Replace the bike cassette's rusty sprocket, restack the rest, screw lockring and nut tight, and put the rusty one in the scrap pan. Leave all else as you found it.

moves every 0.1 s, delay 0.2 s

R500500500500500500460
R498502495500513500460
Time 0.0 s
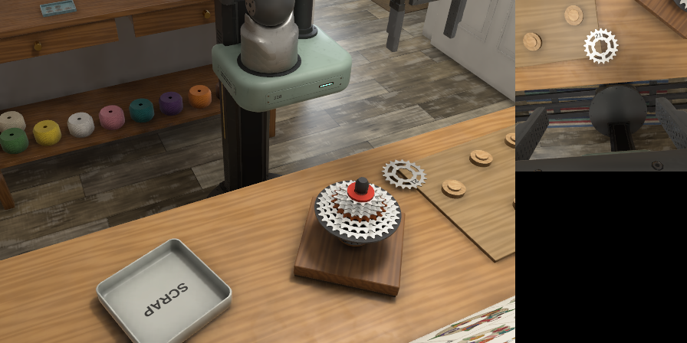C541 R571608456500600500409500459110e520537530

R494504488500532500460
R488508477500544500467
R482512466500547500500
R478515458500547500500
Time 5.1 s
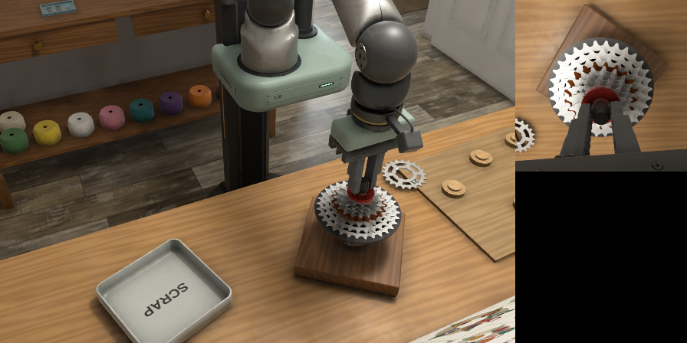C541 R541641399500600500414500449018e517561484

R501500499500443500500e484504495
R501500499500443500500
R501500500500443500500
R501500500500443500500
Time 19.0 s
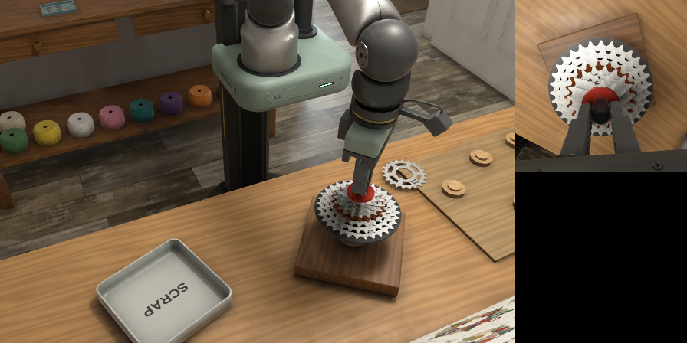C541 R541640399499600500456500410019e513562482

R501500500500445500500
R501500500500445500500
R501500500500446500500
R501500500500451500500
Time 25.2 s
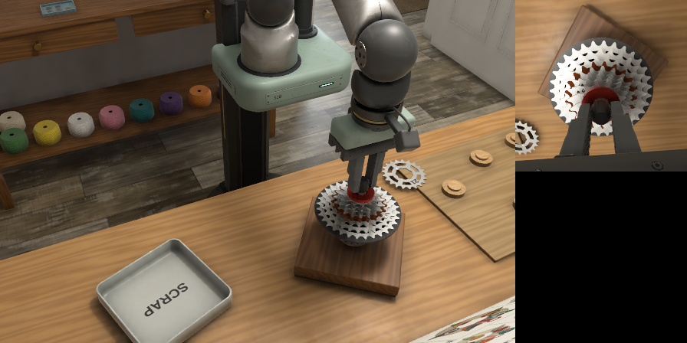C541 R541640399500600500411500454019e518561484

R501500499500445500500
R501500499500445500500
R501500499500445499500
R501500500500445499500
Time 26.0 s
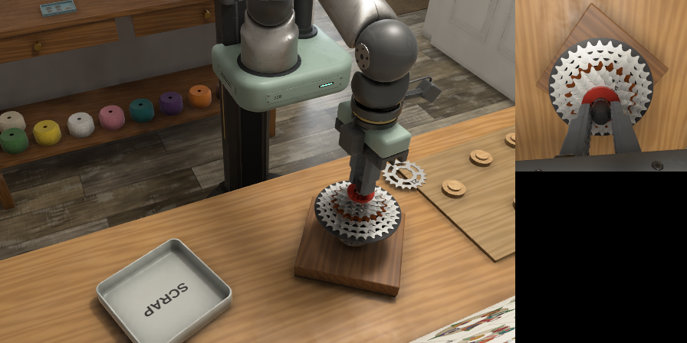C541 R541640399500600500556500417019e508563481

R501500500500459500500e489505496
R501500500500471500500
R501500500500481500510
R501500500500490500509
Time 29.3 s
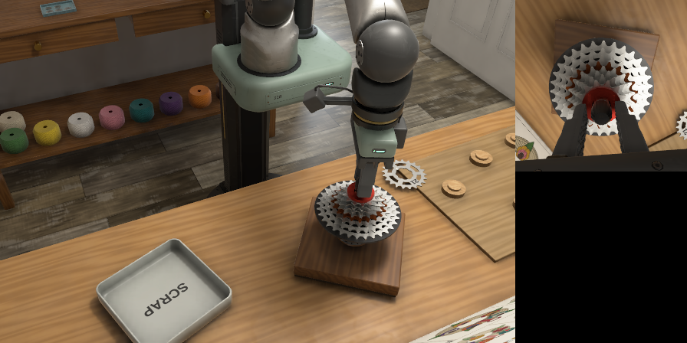C541 R541640399500600500514500599028e530562486

R500500500500541500500
R500500500500530500500
R500500500500519500472
R500500500500509500500
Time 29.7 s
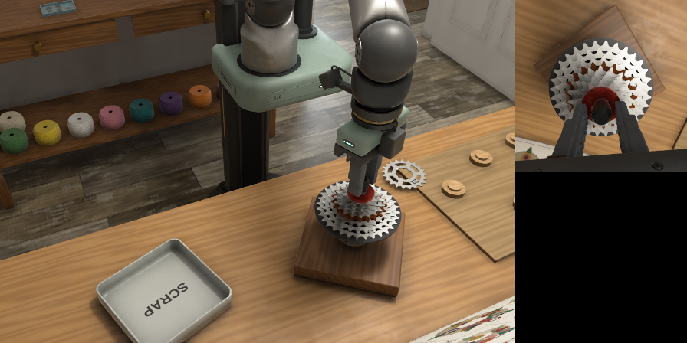C541 R541640399500600500573500568028e535563487

hold
hold
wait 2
R500500500500476500500
R500500500500452500500
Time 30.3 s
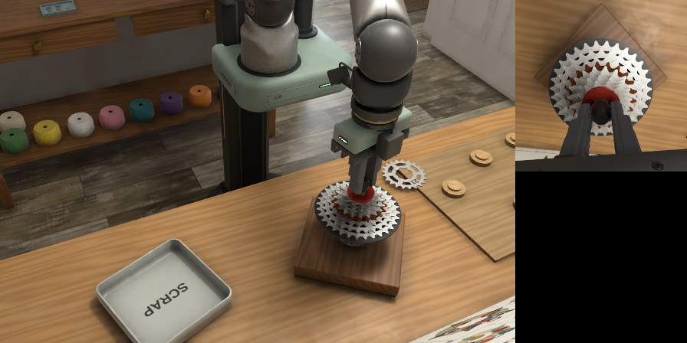C541 R541640399500600500581500559019e536563487

R500500500500444500500
R500500500500444500500
R500500500500444500500
R500499500500443500500
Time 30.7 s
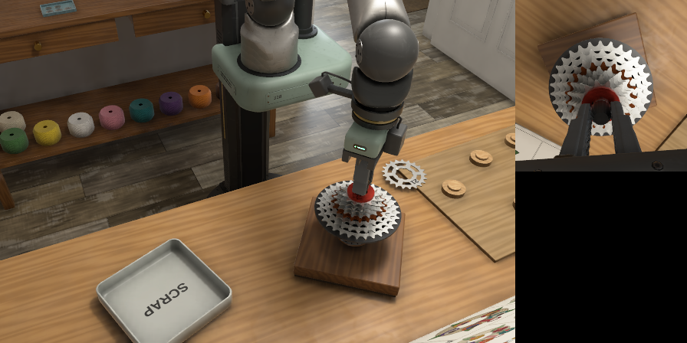C541 R541640399500600500536500593019e532562487

R500499500500443500500
R500499500500444500500
R500499500500444500500
R500499499500444500500
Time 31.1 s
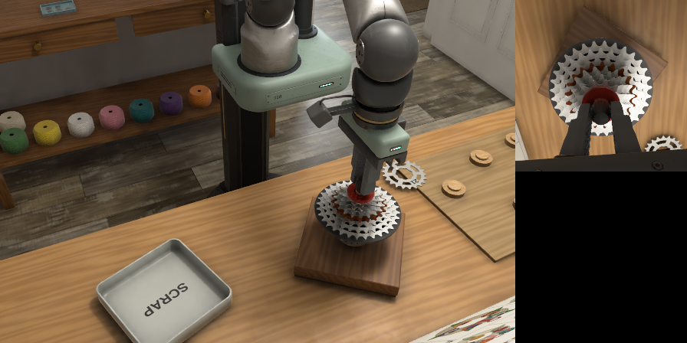C541 R541640399500600500462500593019e527562486

R500499499500444500500
R500499499500443500500
R500498499500443500500e484500497
R501498499500444500500
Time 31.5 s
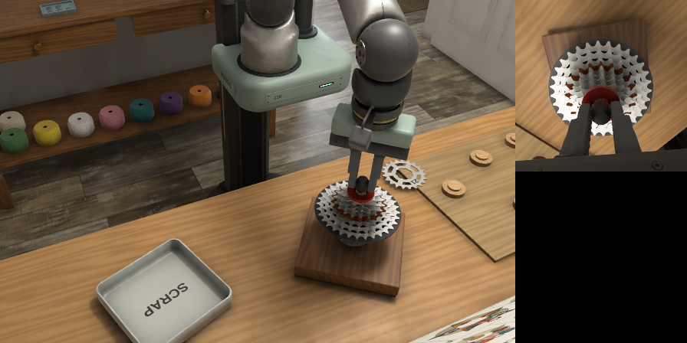C541 R541640399500600500402500521019e522561485

R501498499500444500500
R501498499500443499500
R501498499500443499500
R501498499500444500500
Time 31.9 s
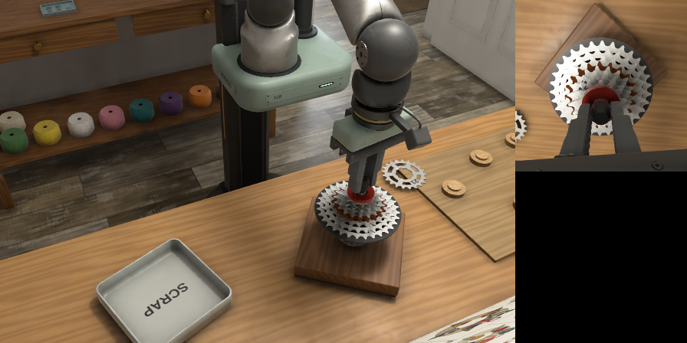C541 R541640399499600500420500439019e516562483

R501498500500444500500
R500500500500445500500
R500500500500451499500
R501500500500459499500
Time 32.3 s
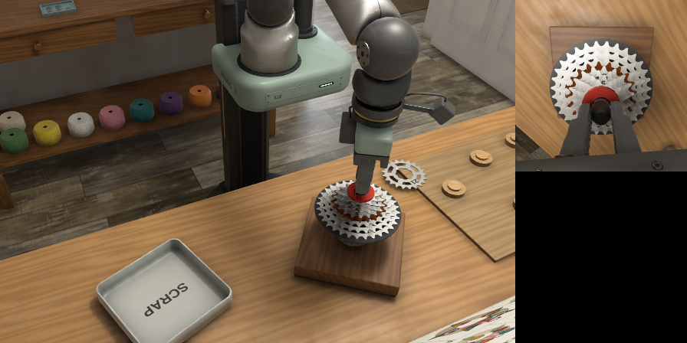C541 R541639399499600500495500400019e511562482

R500500500500470500500
R500500500500481500500
R500500500500491500500
R500500500500497500500
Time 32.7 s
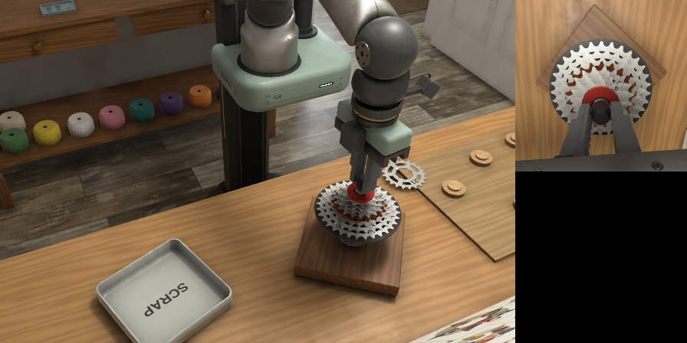C541 R541639399500600500554500416019e507563481

hold
hold
R500494500500501500500
R501487500500504500500
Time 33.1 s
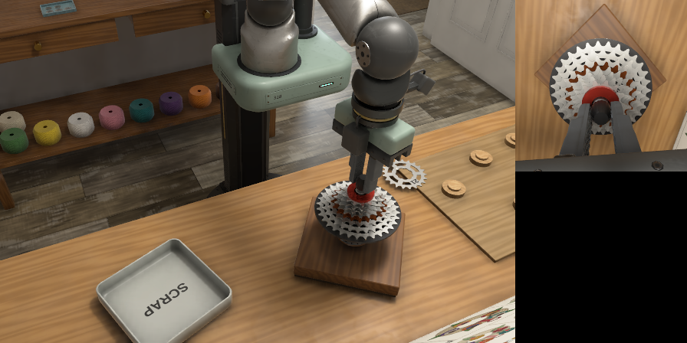C541 R541639399500600500562500421019e507564481

R505481502500513500500
R511481505500522500500
R523494510500526500500
R535509514500526500500
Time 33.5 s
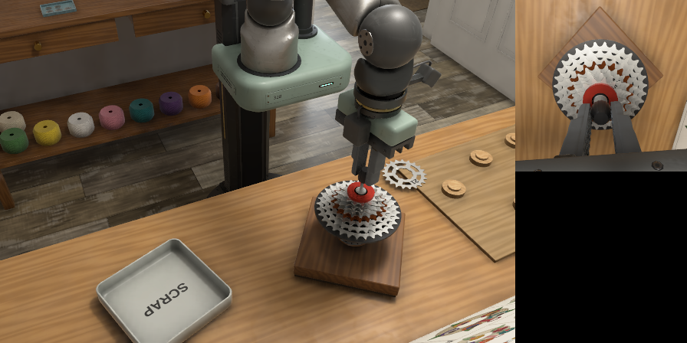C541 R542634399500600500554500416019e508562482

R542519517500526500500
R545522518500526500500
R546523519500527500500
R546524519500527500500
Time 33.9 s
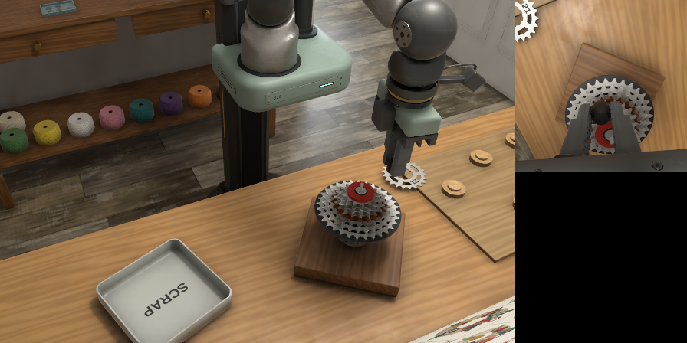C541 R556636405500600500517500401019e516561484

R545523519500526500500
R546524519500526500500
R546523519500527500500
R546523519500527500500
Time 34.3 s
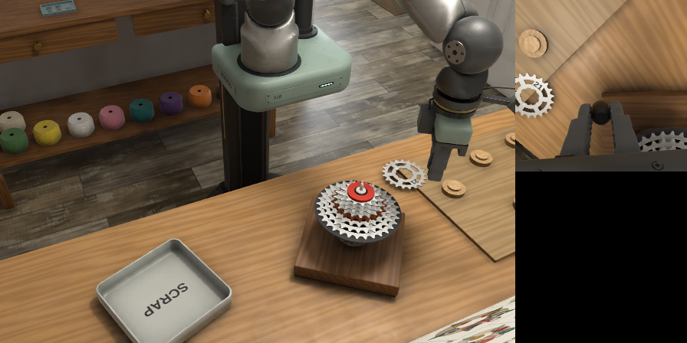C541 R576647413500600500476500403018e528562485

R546524519500526499500
R545524518500526499500
R542527517500527500500
R537530516500527500500
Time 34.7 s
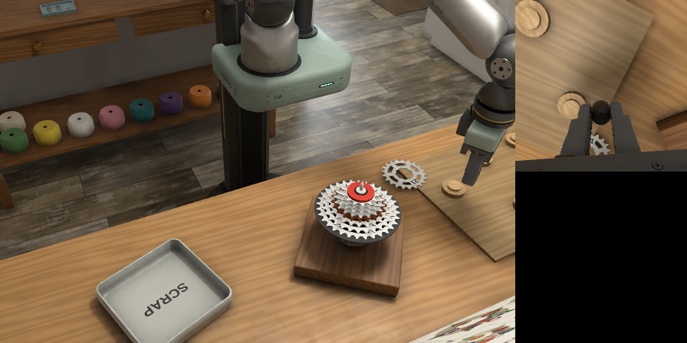C541 R597657422500600500440500420018e542567486

R526528511500526500500
R514524506500524500500
R506517502500516499500e506508498
R502511501500507499500e500504497
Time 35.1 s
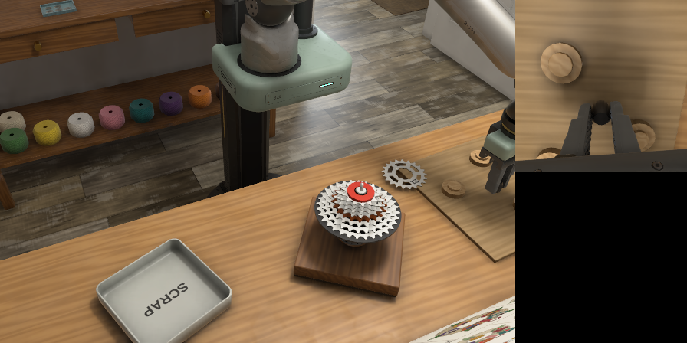C541 R613670428499600500413500451018e555575487

hold
R500501500500500500510
hold
hold
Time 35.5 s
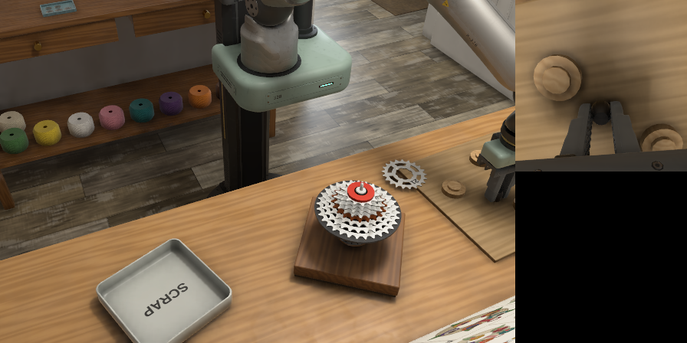C541 R614675429500600500406500465018e556577486

hold
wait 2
R500492500
R499483500500502500500
R497472499500512500500
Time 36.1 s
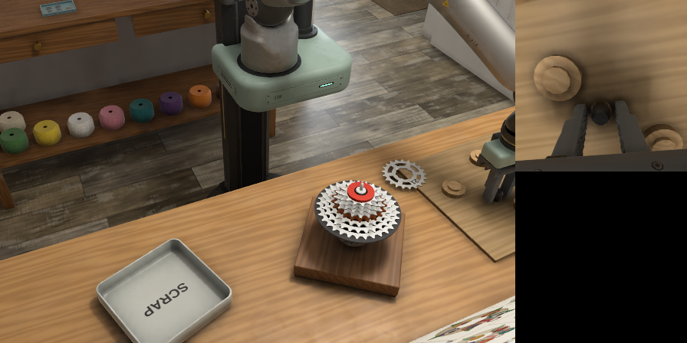C541 R614675429500600500406500465028e556577486

R493464497500523500500
R482462493500530500500
R470464488500535501525
R461471483500537501500
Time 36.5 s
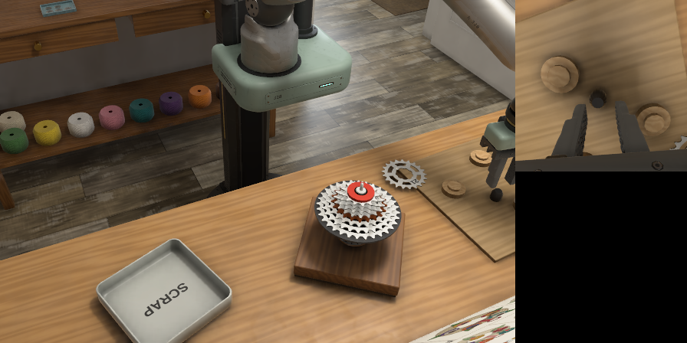C541 R613664428500600500402500482028e555572490

R456478482500537500500
R453482481500537500500
R453484481500537500500
R454484480500537500500
